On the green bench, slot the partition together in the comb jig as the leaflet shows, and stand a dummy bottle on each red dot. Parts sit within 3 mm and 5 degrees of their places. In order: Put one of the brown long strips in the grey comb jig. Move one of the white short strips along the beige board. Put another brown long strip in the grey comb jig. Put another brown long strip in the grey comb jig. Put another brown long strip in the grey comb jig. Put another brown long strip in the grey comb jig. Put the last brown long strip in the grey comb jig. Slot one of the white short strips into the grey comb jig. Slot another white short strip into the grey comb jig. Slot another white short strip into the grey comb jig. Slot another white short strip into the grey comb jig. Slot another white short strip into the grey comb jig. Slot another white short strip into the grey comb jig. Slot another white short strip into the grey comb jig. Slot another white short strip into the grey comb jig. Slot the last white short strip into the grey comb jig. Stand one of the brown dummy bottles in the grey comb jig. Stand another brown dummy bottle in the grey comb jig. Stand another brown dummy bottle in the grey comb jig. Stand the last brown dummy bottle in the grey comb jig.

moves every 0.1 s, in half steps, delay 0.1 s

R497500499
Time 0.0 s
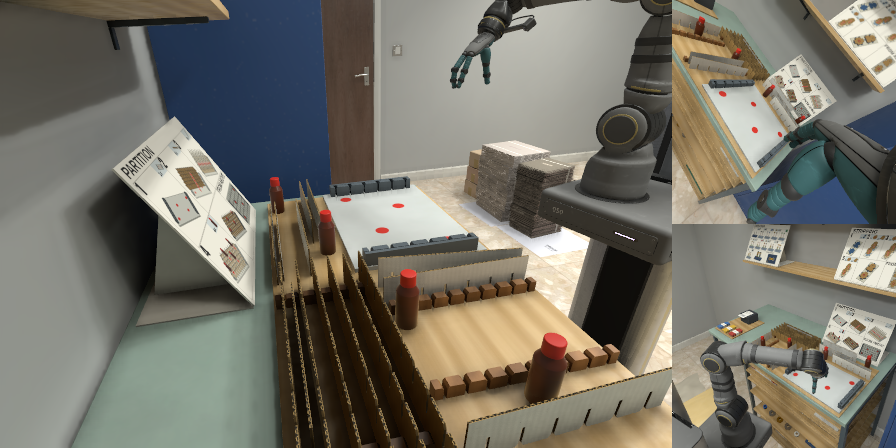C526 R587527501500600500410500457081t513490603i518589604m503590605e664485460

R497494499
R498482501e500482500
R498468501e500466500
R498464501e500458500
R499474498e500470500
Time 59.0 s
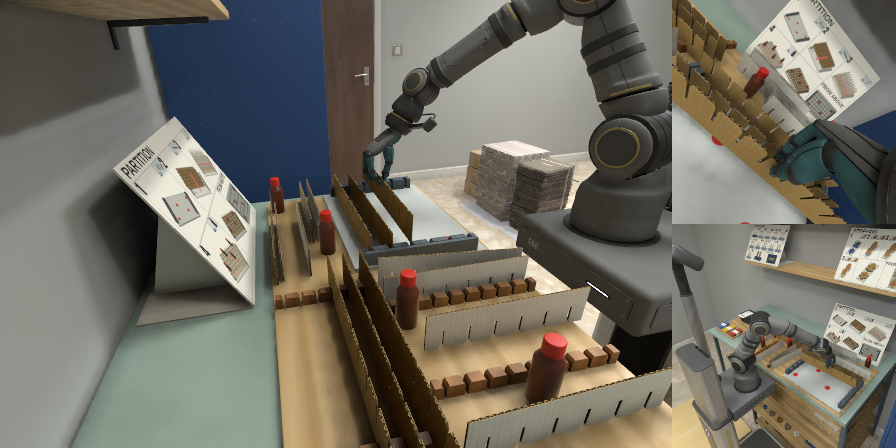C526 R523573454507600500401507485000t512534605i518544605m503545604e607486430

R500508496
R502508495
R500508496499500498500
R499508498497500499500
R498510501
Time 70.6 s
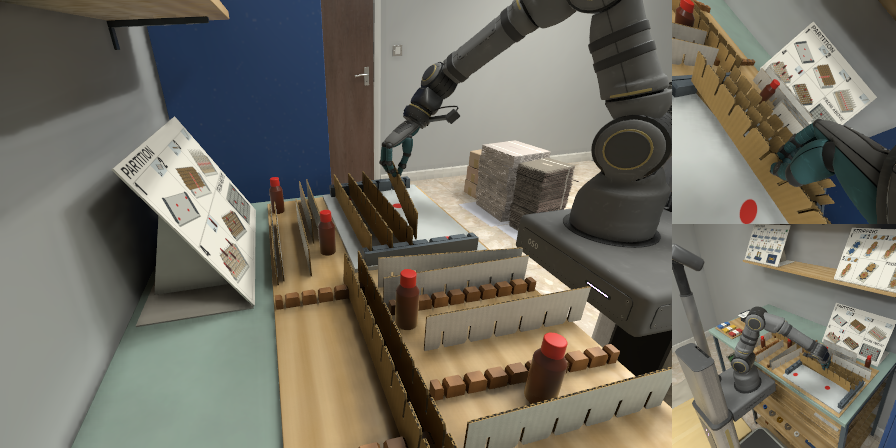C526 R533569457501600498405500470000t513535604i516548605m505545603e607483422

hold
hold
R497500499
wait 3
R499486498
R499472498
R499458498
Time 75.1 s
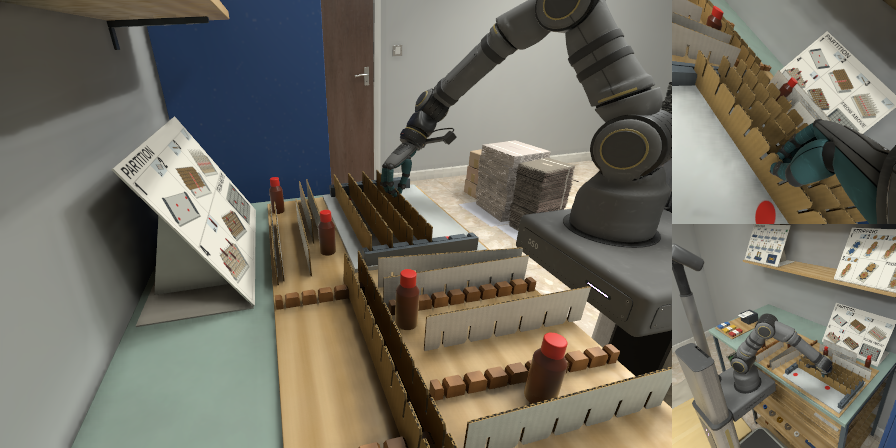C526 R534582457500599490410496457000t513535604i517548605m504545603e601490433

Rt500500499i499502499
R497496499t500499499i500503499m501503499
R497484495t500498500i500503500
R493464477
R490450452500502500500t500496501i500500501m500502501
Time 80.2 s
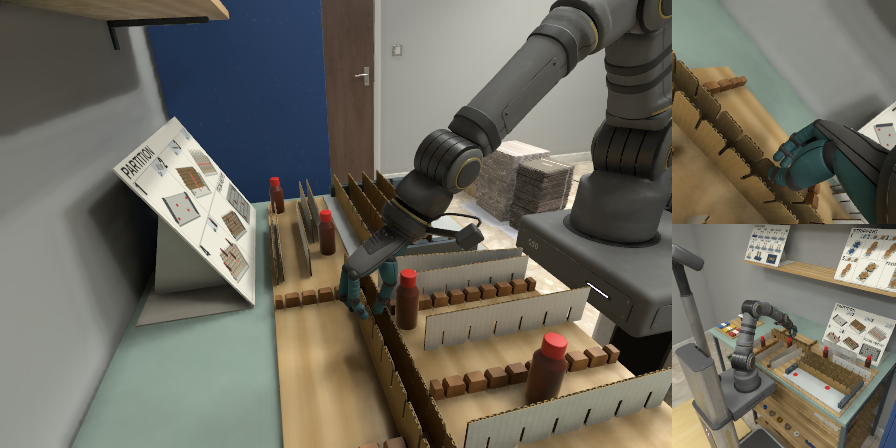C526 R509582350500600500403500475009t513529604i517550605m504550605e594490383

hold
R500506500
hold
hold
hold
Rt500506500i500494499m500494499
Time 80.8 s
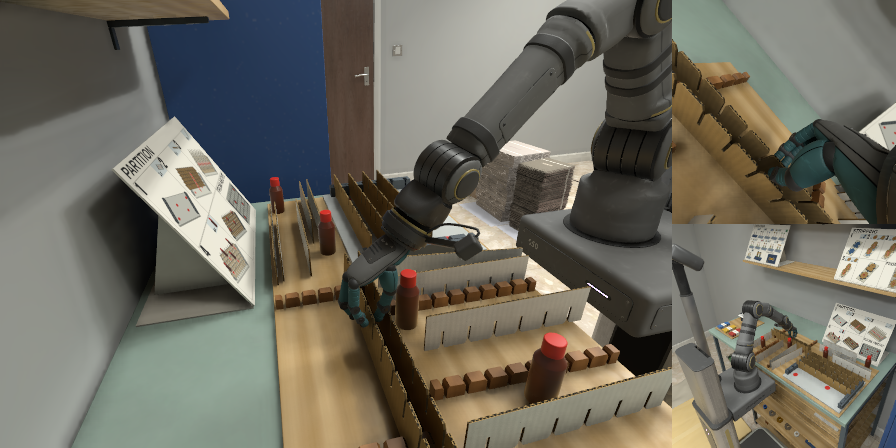C526 R509584350500600500403500476009t513529604i517550605m504550605e593491382

hold
hold
Rt500503499i500496499
Rt501505498i500494499m500497499
Rt501507497i500492498m500495498
Rt501508496i499491497m500494497
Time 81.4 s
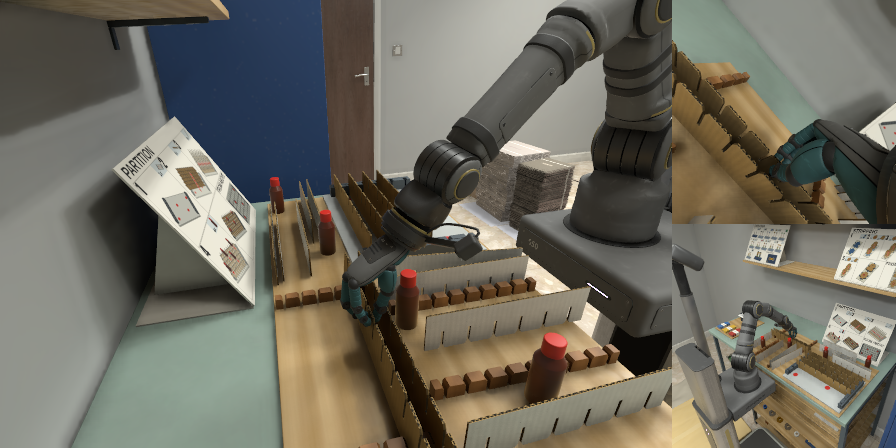C526 R509584349500600500403500476000t513533605i518545605m504545604e593491382

Rt500510496i499491496m500494497
Rt500512496i499491495
Rt501514496i499493496m500495497
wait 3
R499492503498498501500
R499482503497496499500
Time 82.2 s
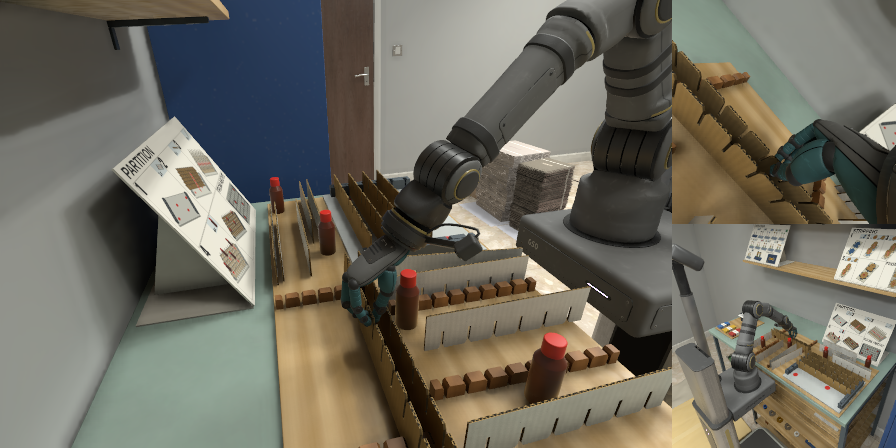C526 R509584349500600500403500475000t513534605i517545604m503544604e593491382

R499474503497496499500
R499470503497496499500
R499464503
R498452501
R500432500
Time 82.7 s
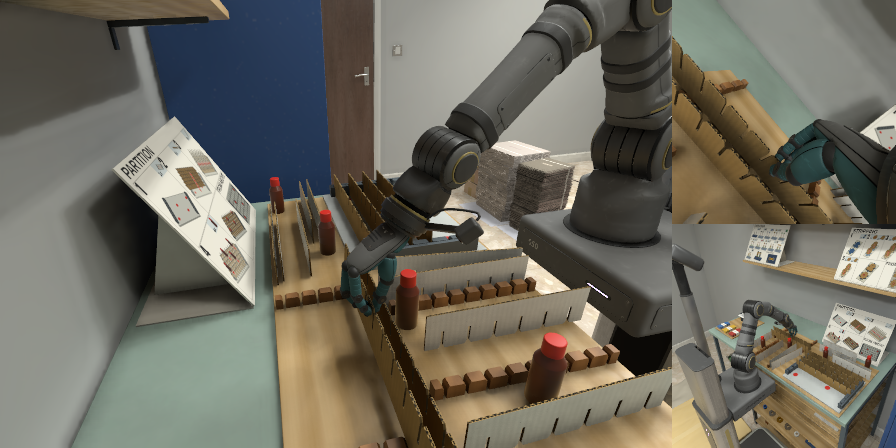C526 R509579350501600498404500473000t513534605i517545604m503544604e594489386

R501412502
R503400512
R506402526
R515422555
R524446584
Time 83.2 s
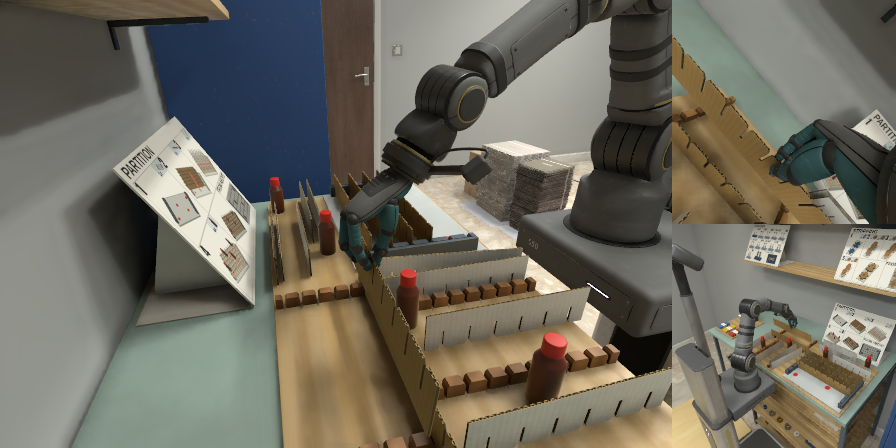C526 R510560351500600498404500473000t513534605i517545604m503544604e600485391

R531476607
R534496617
R535508621
R535512621
R535512621
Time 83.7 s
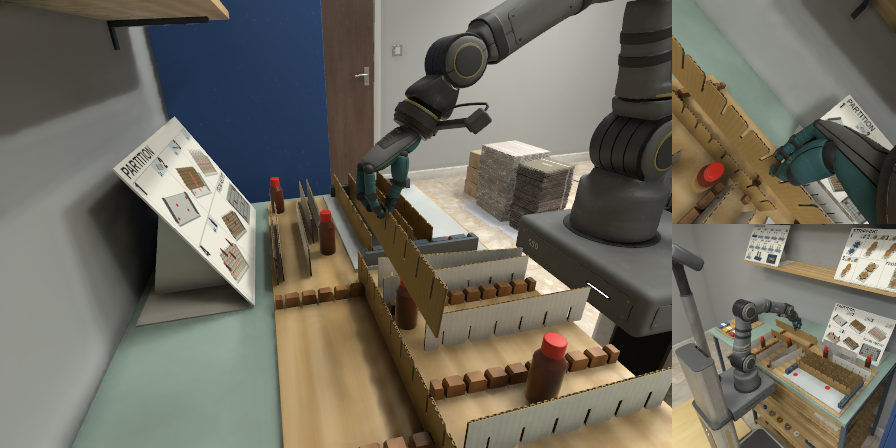C526 R517554373500600498404500473000t513534605i517545604m503544604e612480401

R535512621
R535512621
R535512621
R535512621
R535512619
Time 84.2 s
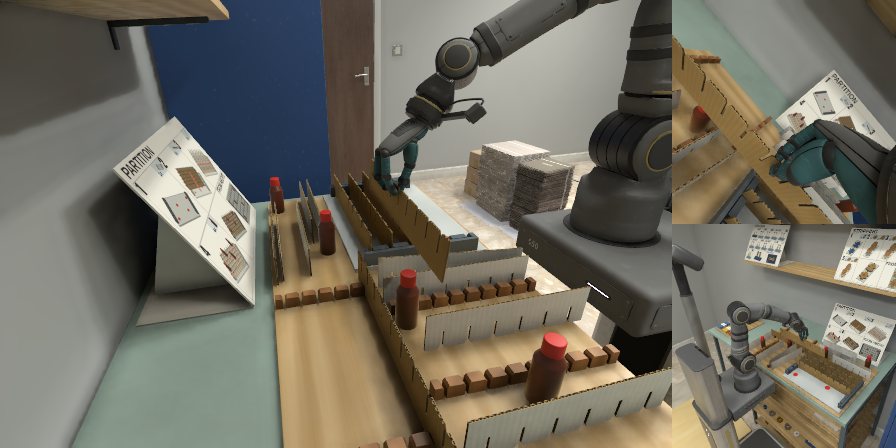C526 R525557400500600498404500473000t513534605i517545604m503544604e620479406

R535514619
R535512619
R535512621
R535512621
R534512621
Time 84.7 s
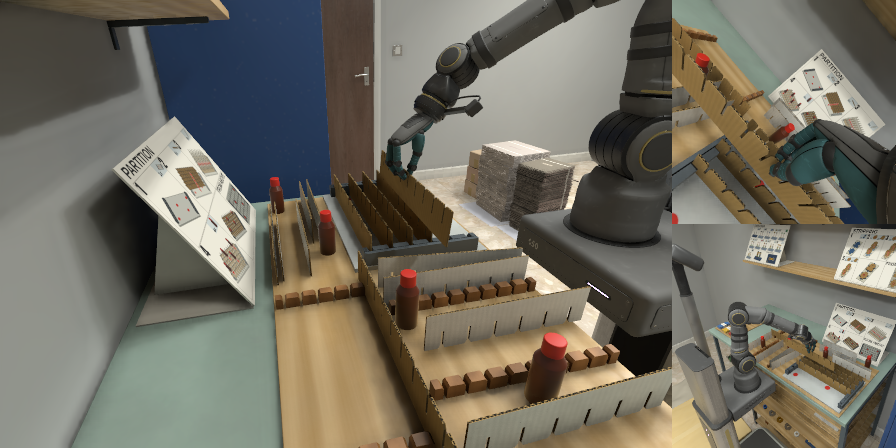C526 R534560427500600498404500473000t513534605i517545604m503544604e621479408

R535514619
R532520613
R529530602
R521538572
R512540539
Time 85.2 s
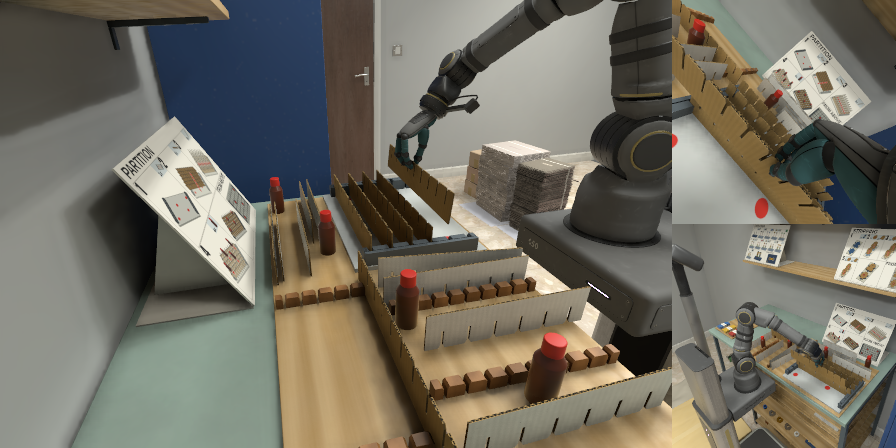C526 R542564453500600498404500473000t513534605i517545604m503544604e610480412

R504528513
hold
hold
hold
hold
hold
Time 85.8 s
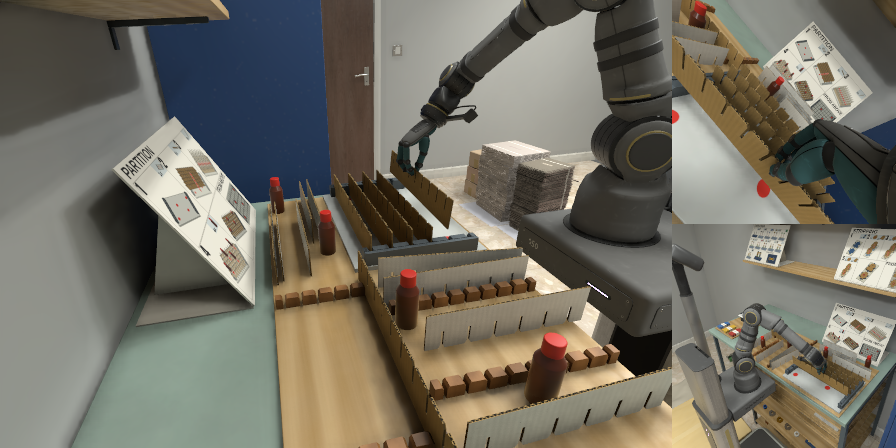C526 R543569458501600498404500473000t513534605i517545604m503544604e605482414

R499500498
R498500496
hold
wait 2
R498506501502500495500
R496512500505498491500
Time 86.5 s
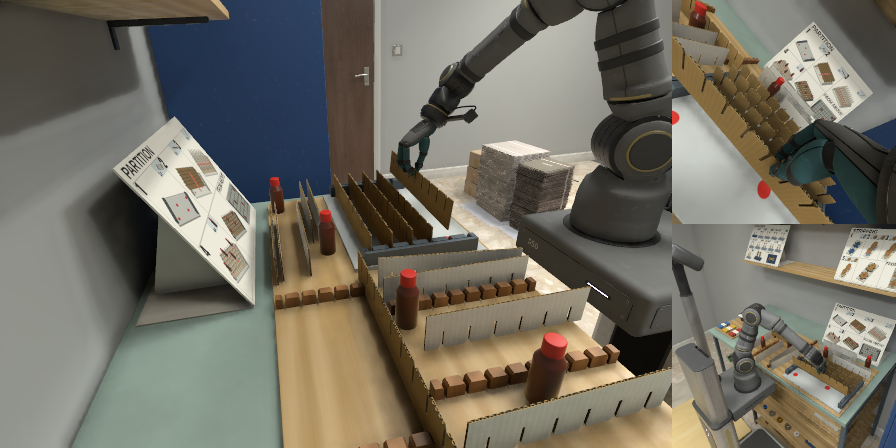C526 R543570458501600498404500473000t513534605i517545604m503544604e605482414

R496516500506498488500
R496516500506498488500
R498514501505498491500
R497514499
R499514498
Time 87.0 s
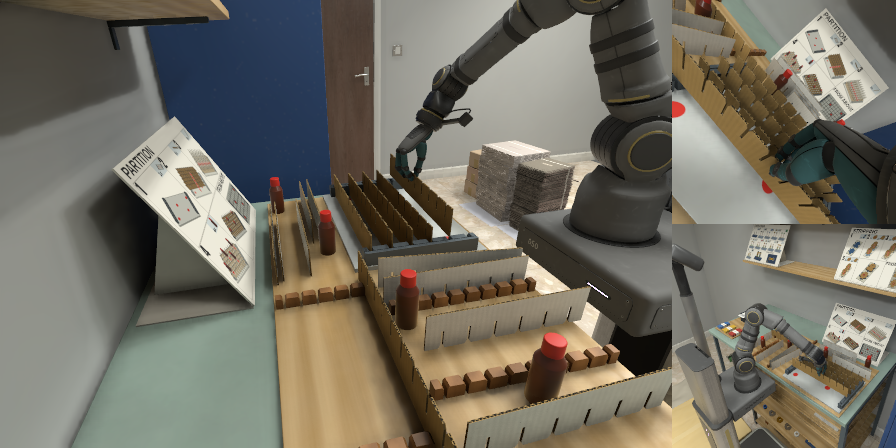C526 R543573458508600502405509472000t513534605i517545604m503544604e603483414

R500512496
R500508496
R499506494
R500506496
R499508498
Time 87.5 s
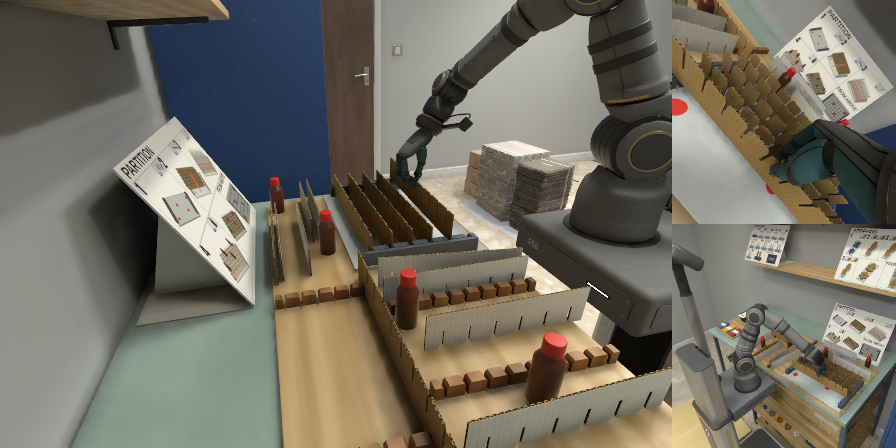C526 R543575457509600502405509471000t513534605i517545604m503544604e602483414

R498512501497500499500
R498516501
R499520503497500499500
R499526503497500499500
R498526501497500499500
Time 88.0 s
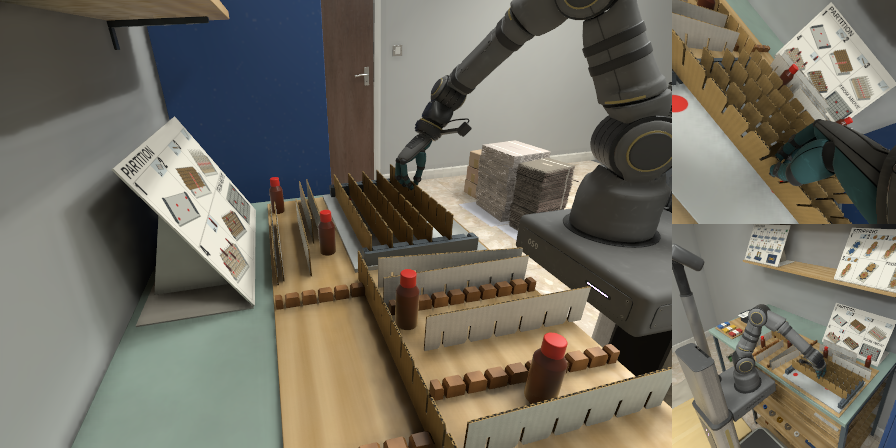C526 R543579458509600501405509471000t513533605i517545604m503544604e600484415

R500522500
R500512500
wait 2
Rt499501499i500499500m501500500
Rt500501500
Rt501500500i500501500m500501500
Rt500499500
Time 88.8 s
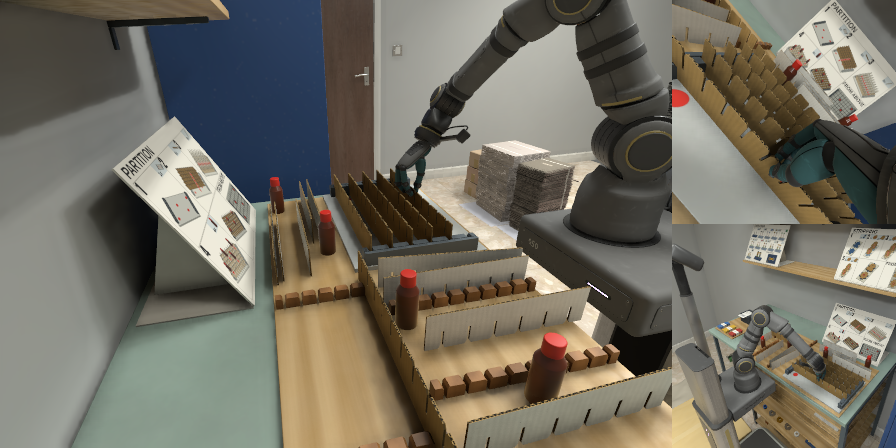C526 R543582458509600500405509471000t513532605i517545605m503544604e597486417

R498494501i500502500m499502500
R499484498t500498500i500502500m499503500
R497456493t500496500i500504500m499504500
R494432478m500503500
R487424451m501503501
R480436421499502503500m501503501
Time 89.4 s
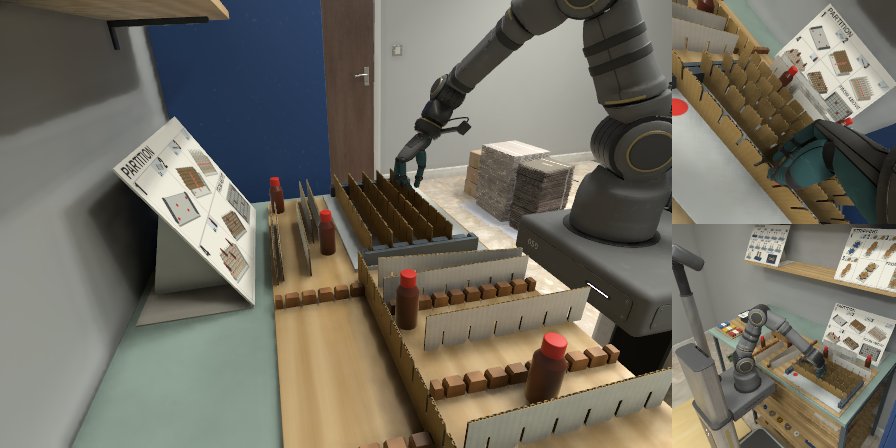C526 R542576456509600500405509471008t513528605i517549605m502548604e601484415

R473460398i500501500m501502501
R470482386499502503500
R469494380499500503500i500501501
R468498378499500503500
R469500380499502503500
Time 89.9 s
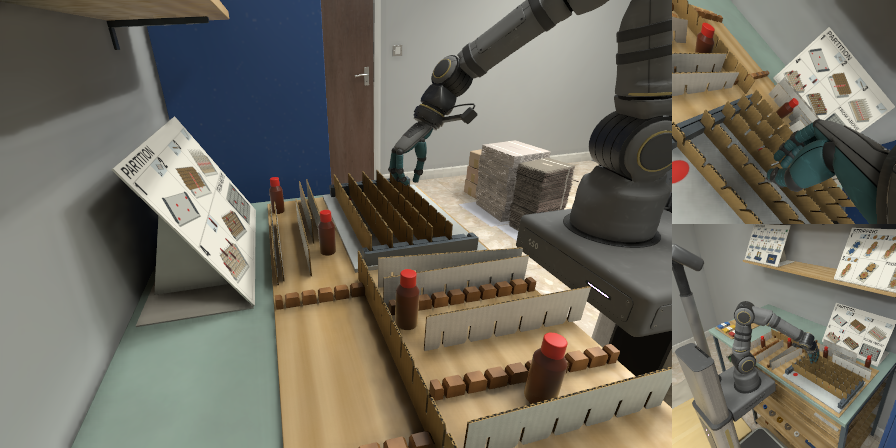C526 R537567437508600500404507472011t513527605i517551605m503551605e615479409

R469500380500502504500
R469500380
R469500380500500504500
R469500380
R469500380499502503500
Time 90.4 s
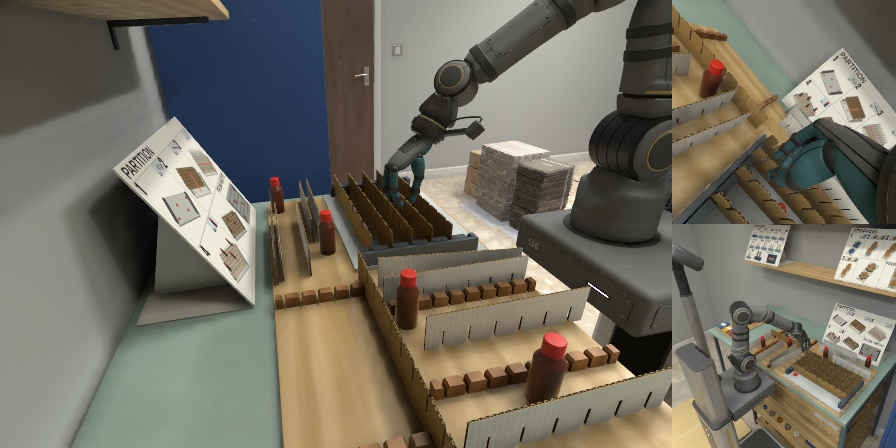C526 R530567410505600500404505473012t513527605i517552606m503551605e618479406

R469498380499502503500
R469498380500502504500
R471498379
R471500379497502504500
R470500377497502504500
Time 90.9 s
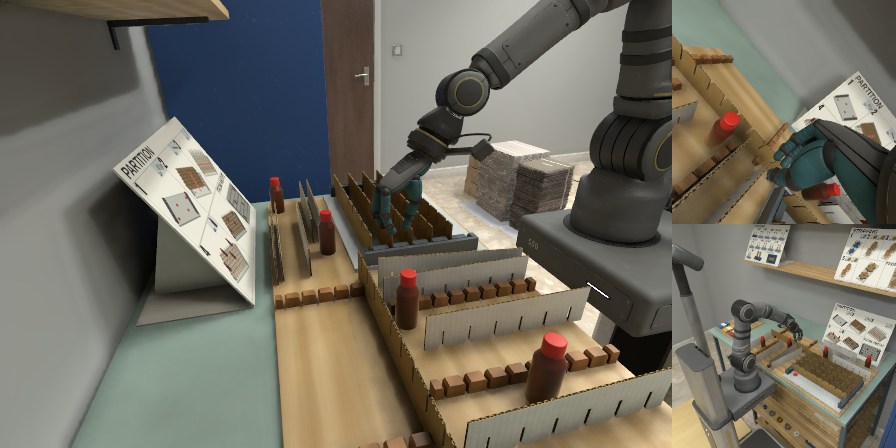C526 R523567380503600501403503474012t513527605i517551606m503551605e612480401

R470504381498502505500
R472520391500502504500e463522436
R477540409e463526431
R485552441
R492548473
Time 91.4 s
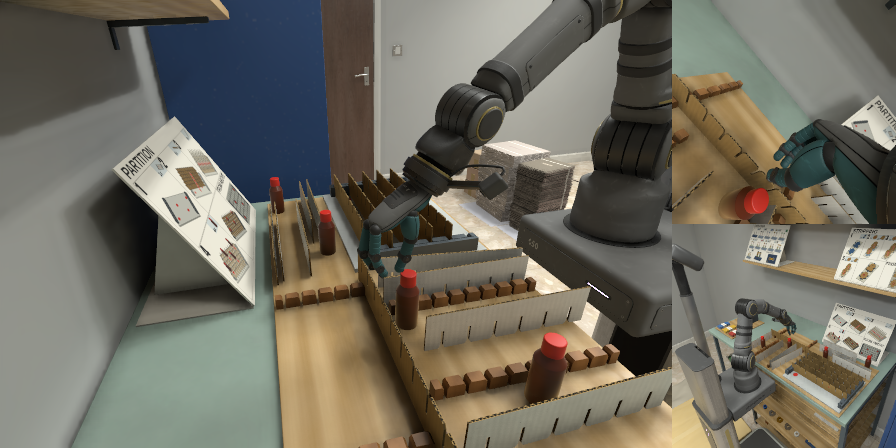C526 R516570354501600501403501475012t513527605i517551606m503551605e603484389

R497532493
hold
hold
hold
hold
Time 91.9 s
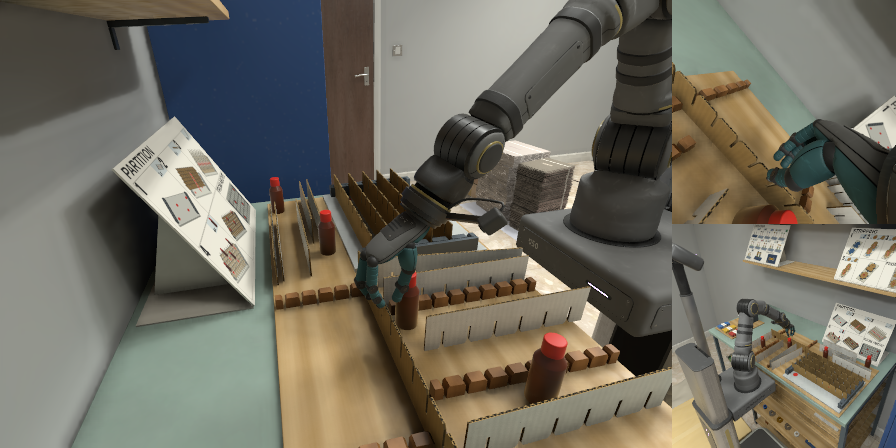C526 R515577350500600500403500475012t513527605i517551606m503551605e600487384

hold
R500498504
hold
hold
R499500503
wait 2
R498508501
R500518500
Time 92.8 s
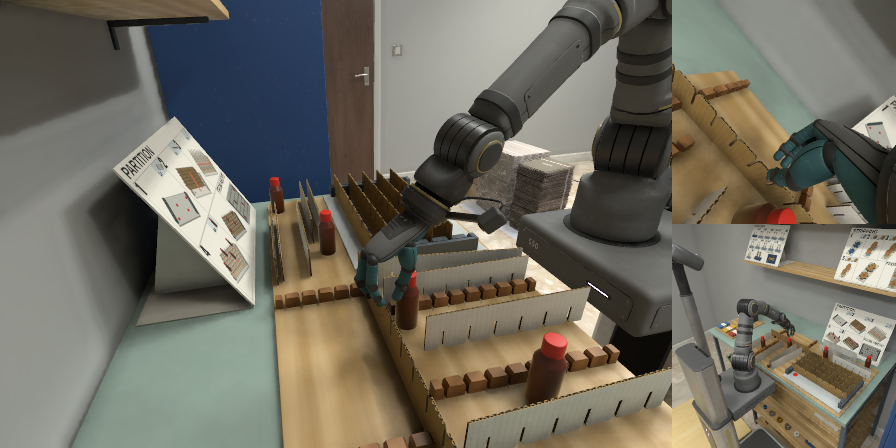C526 R515577351500600500403500475012t513527605i517551606m503551605e600486385

R500526500
R501530502
R499528503
R499524503
R499516503
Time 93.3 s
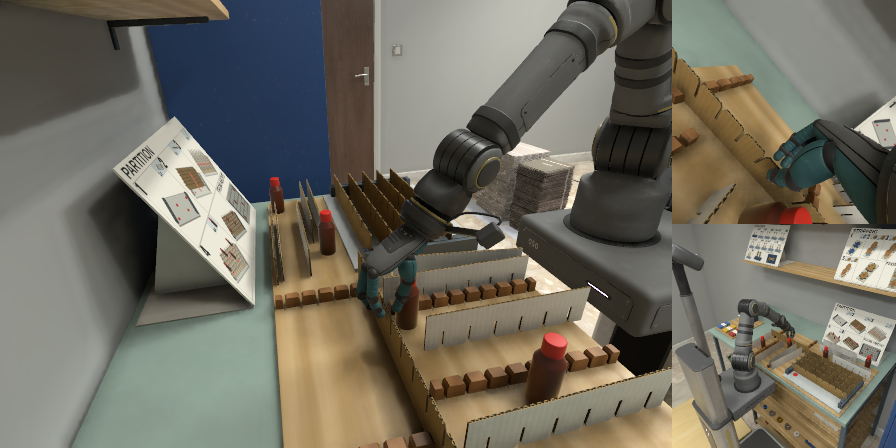C526 R515582351500600500403500475012t513527605i517551606m503551605e598488383

hold
hold
hold
Rt501507499i500495500m500493499
Ri500492499
Rt500506499
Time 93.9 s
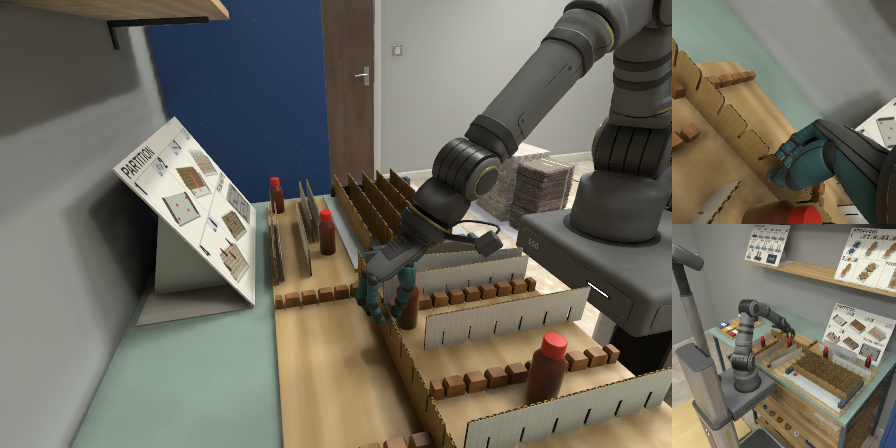C526 R515584351500600500403500475009t513528605i517551606m503550605e597489382

hold
R500500500t500505499i500496498m500497499
Rt500507499i500495497m501496499
Rt500509498i500495496m501495498
Rt500511497i500493496
